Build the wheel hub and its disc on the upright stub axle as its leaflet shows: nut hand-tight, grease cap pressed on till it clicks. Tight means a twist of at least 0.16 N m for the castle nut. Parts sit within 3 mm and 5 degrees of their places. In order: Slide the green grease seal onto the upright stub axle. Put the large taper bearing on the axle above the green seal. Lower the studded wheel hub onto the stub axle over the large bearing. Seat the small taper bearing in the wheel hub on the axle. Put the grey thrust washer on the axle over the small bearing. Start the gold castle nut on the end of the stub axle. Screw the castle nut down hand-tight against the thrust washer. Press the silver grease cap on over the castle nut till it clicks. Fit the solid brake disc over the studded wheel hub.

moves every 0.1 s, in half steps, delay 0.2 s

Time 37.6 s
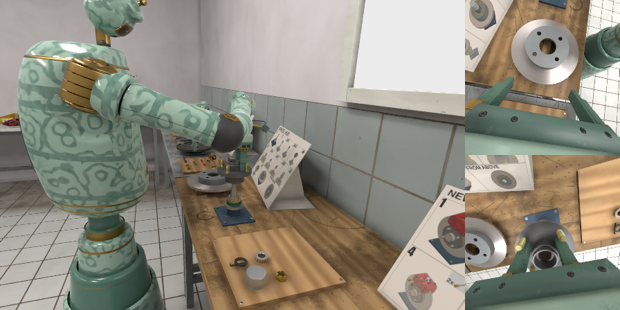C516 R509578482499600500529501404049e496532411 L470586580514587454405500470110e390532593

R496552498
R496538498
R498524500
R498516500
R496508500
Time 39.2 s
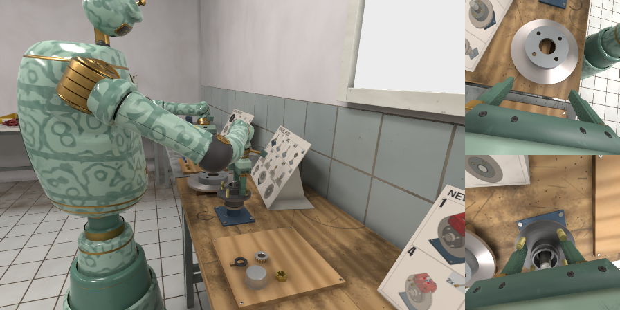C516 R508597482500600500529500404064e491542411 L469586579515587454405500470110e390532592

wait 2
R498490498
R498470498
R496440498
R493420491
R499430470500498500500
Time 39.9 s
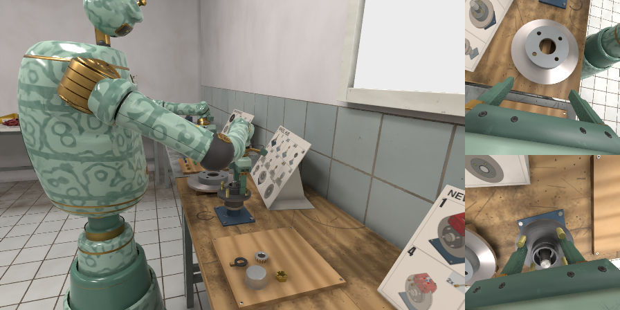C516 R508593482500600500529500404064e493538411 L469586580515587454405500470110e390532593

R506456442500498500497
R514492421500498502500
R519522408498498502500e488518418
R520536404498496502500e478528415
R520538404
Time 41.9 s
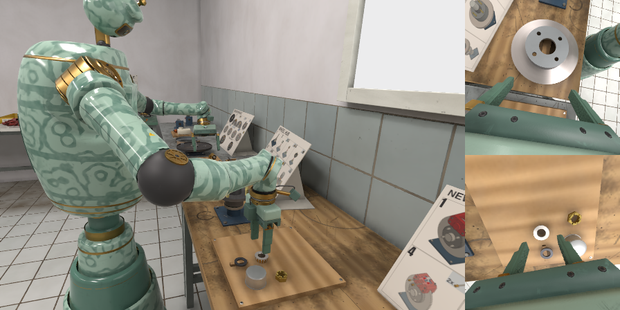C516 R521606411499600500537500407058e475537356 L469586580515587454405500470110e390532593

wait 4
R502500500
hold
hold
hold
R502508502500500500494
R506520505500500500489
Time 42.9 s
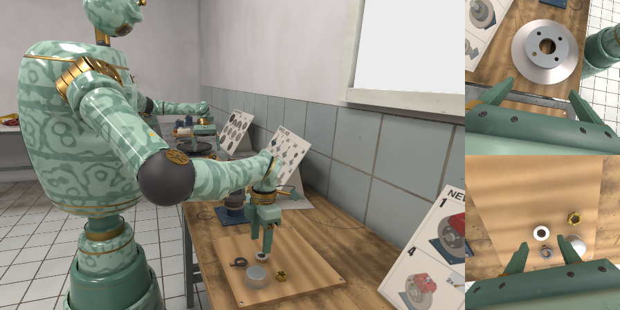C516 R521605411499600500537500407058e475537356 L469586579515587454405500470110e390532593

R508532505
R506538503
R504534502500500498500
R500526500
hold
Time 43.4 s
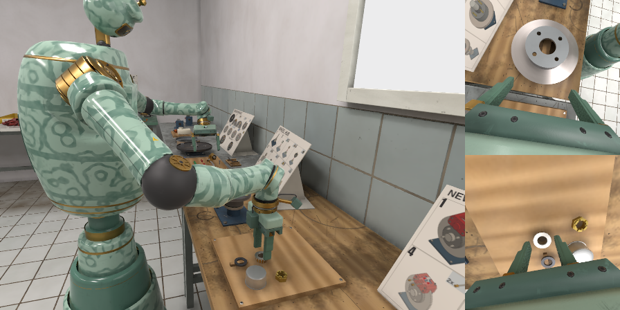C516 R523613412499600500537500407047e476541360 L469586579515587454405500470110e390532593

R500502500
hold
R500500500500500500478
hold
hold
hold
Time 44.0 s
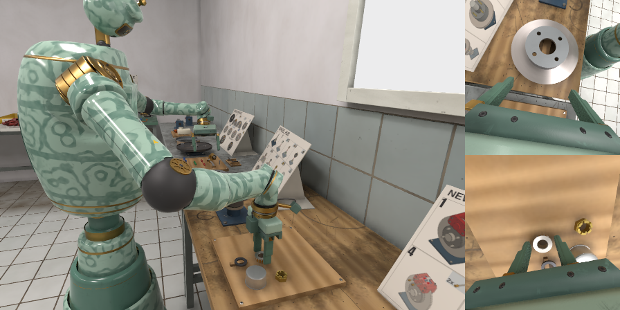C516 R523615412500600500537500407047e475542360 L469586580515587454405500470110e390532593

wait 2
R500484500500496500500
R500466500500490500500
R500436500500480500500
R498414500500472500500
R498400504500468500500
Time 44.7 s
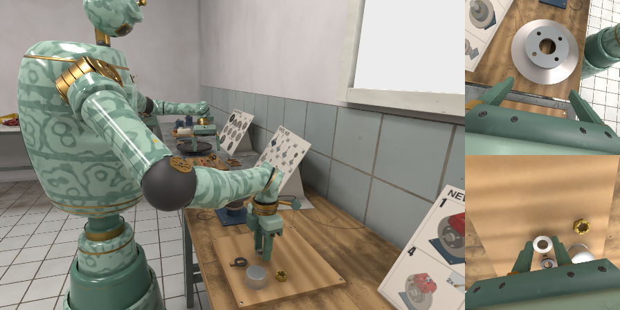C516 R523612412500600500540500408038e476541359 L469586579515587454405500470110e390532593

R495402510500466502500
R492410521500464502500
R488424535498462500500
R485440551498464500500
R481454564500464502500e528500539
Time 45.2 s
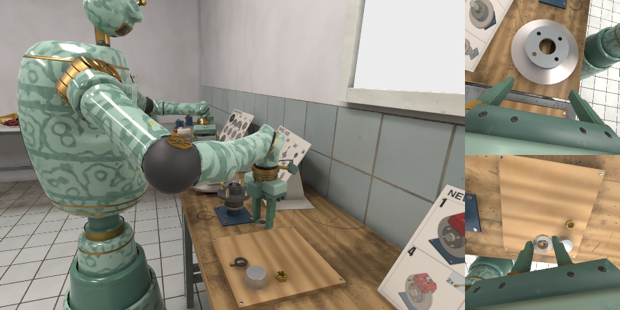C516 R522588414500600501565500424038e479531356 L469586579515587454405500470110e390532593

R476472580500464502500
R473486590500464500500
R470496597500464500500
R470500601502466500500
R470502601502466500500
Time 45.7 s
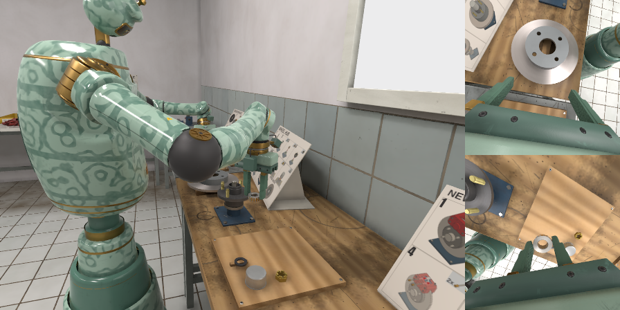C516 R517578435500600500588500452038e488531371 L469586579514587454405500470110e390532593

R468504601500466500500e520520584
R467504603500466498500e515520592
R468504601502466498500e511516594
R470502597502468500500e505510591
R473502590502470500500e499510586
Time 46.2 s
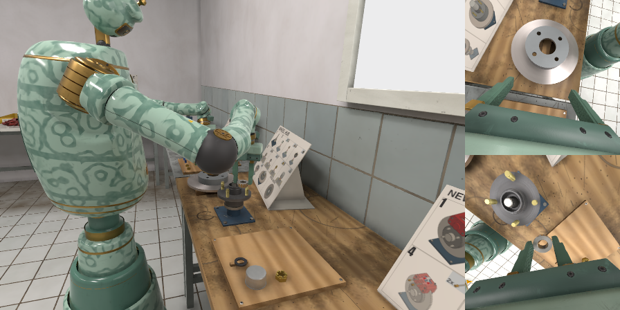C516 R509579459500600500598500478038e493535389 L469586579514588454405500470110e390532593

R479500568502478498500
R486500543500486498500
R492498519500492500500
R497500506
hold
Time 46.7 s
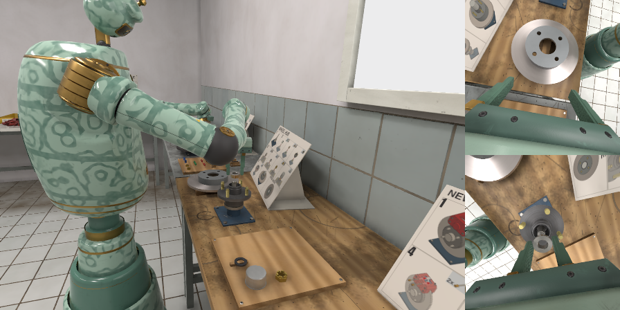C516 R503580480500600500600500502038e494536409 L469586580515587454405500470110e390532593

hold
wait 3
R500508500
R502520500
R502526500
R500526500502500500500
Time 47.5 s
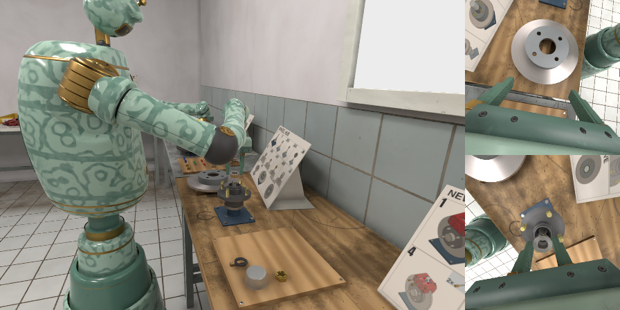C516 R503581481500600500600500503038e494537410 L469586580515587454405500470110e390532593

R498526500
R500524500
R500520500
R500516500
R500510500
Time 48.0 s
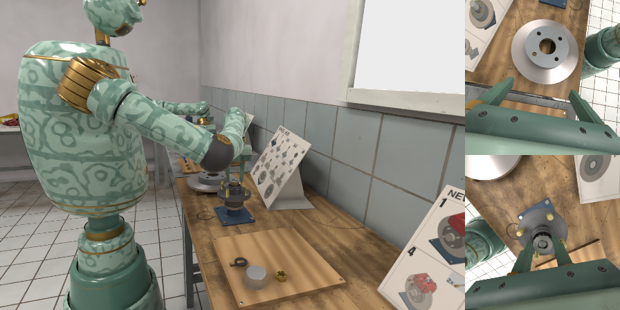C516 R503588481499600501600501503038e491541409 L469586579515587454405500470110e390532593

hold
hold
R500498500500500500510
R500496500500500500508
hold
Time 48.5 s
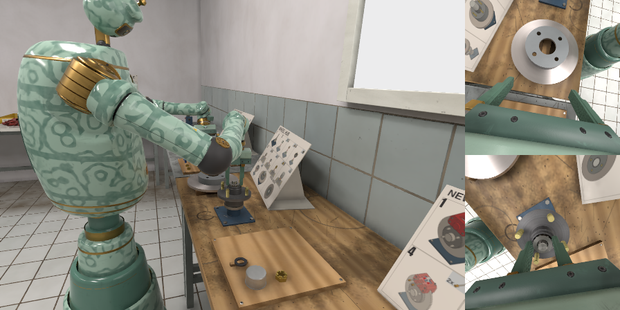C516 R503590481500600501600500503038e490543409 L469586580515587454405500470110e390532593

hold
hold
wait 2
R500484500500494500500
R500466498500486500500
R501450490500476500500e513478493
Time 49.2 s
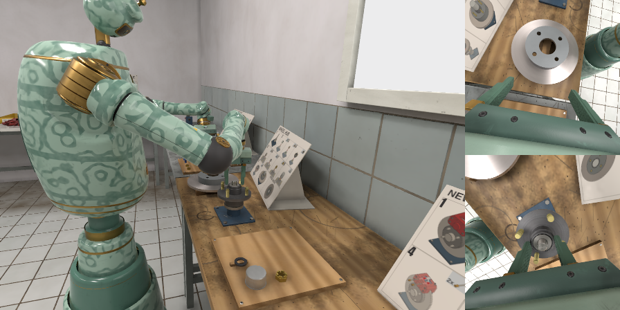C516 R503590481499600501600501503046e491543410 L469586580515587454405500470110e390532593

R500446476500468500500e512478481
R501474450500464500500
R504506426500464500503
R505528412500464500500
R506534406498462500500
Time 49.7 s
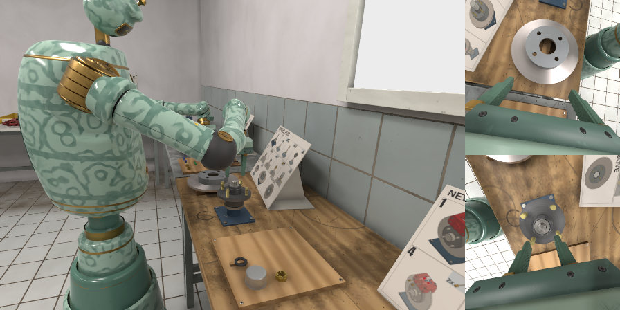C516 R504580474500600501596500529046e493538404 L469586580515587454405500470110e390532593

R504536404498462500500e466530416
R504534404498462500500e460530418
R504534404498462500500
R506536404500462500503
R506536406500462500500
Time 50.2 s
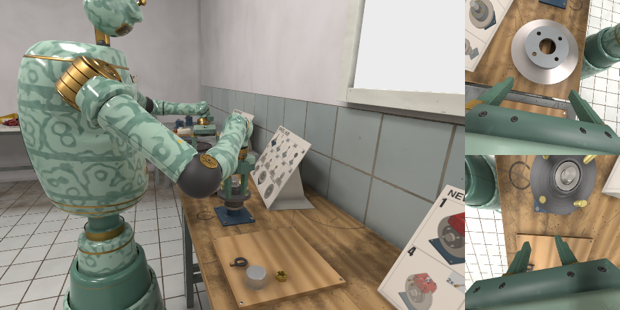C516 R505590446500600501578500563049e483547378 L469586580515587454405500470110e390532593

R506536406498462500500
R506534406498462500500
R504534404500462500500e448496434
R504534406500462500500
R505532412500464500503
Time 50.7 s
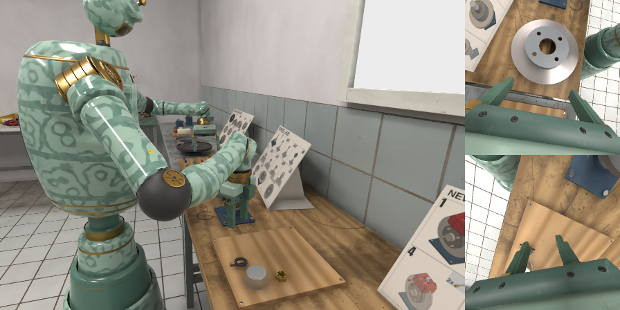C516 R506600421499600501552500586052e469547358 L469586580515587454405500470110e390532593

R505524430498470500500
R503516454498480500500
R500508478500490500500
hold
hold
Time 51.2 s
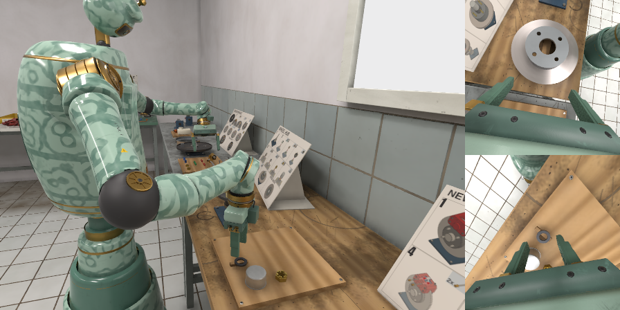C516 R507606406499600500531500595055e462544349 L469586580515587454405500470110e390532593

hold
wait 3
R502510502500500500494
R504522502500500500489
R506534503
R506538503
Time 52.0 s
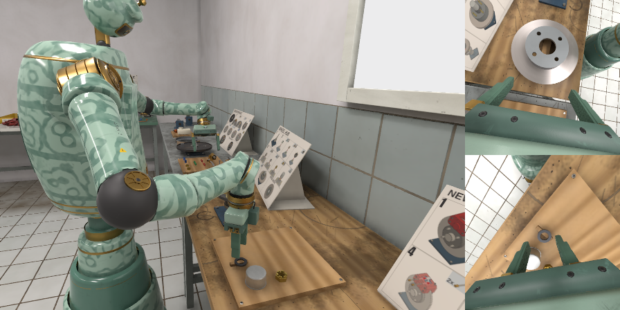C516 R507606406499600500531500595049e462544349 L469586579515587454405500470110e390532593

R504534502
R500526500
R498514500500500498500
hold
hold
